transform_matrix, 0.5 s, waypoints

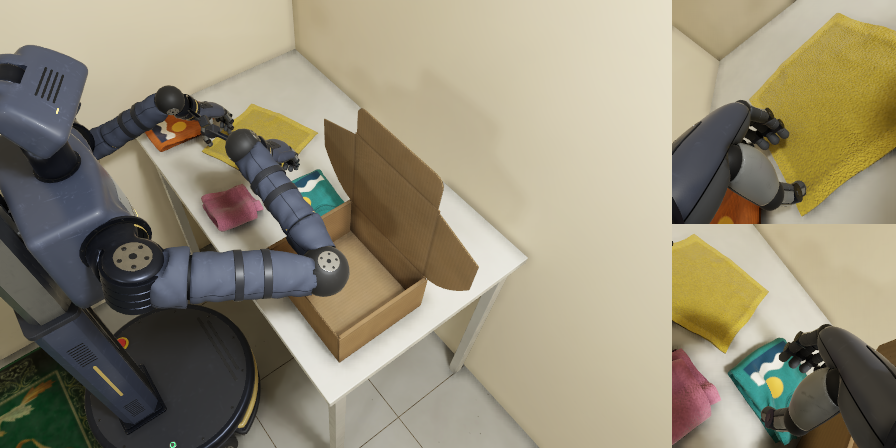R 457 -7 941, -2 3 -100, 92 40 -1, 58, tips 15 10 124, 21 83 125, 4 83 125, -13 84 122, -27 86 109. L 453 305 819, 1 -1 -100, -97 -24 0, 55, tips 15 -12 124, 21 -82 125, 4 -83 125, -12 -82 122, -28 -84 110. Base. Camera 79 -804 1933, 34 48 -81, 81 -58 0
right matrix: -0.399 0.916 -0.023 0.457 0.916 0.400 0.027 -0.007 0.034 -0.011 -0.999 0.941; gripper: 0.058; thumb: 0.015 0.010 0.124; index: 0.021 0.083 0.125; middle: 0.004 0.083 0.125; ring: -0.013 0.084 0.122; little: -0.027 0.086 0.109
left matrix: 0.244 -0.970 0.006 0.453 -0.970 -0.244 -0.009 0.305 0.010 -0.004 -1.000 0.819; gripper: 0.055; thumb: 0.015 -0.012 0.124; index: 0.021 -0.082 0.125; middle: 0.004 -0.083 0.125; ring: -0.012 -0.082 0.122; little: -0.028 -0.084 0.110
base: 0.000 0.000 0.000

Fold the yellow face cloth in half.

right matrix: -0.445 0.895 -0.020 0.557 0.891 0.445 0.095 0.118 0.094 0.025 -0.995 0.873; ring: -0.012 0.084 0.122
left matrix: 0.287 -0.956 0.061 0.508 -0.952 -0.291 -0.090 0.331 0.104 -0.032 -0.994 0.832; gripper: 0.058; thumb: 0.015 -0.010 0.124; index: 0.021 -0.084 0.125; middle: 0.004 -0.084 0.125; ring: -0.012 -0.084 0.122; little: -0.028 -0.085 0.110
